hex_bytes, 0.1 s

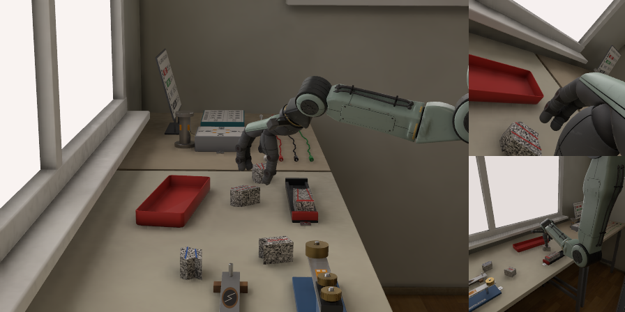R 54 456 1795, -14 97 18, -59 -22 77, 60, tips 19 16 149, 31 95 150, 8 96 150, -13 48 80. Base. Camera 544, 0 23 97, 100 -1 0

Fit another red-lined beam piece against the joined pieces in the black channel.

81283E8418008008007A5800800800800800800800800800800800800800800800
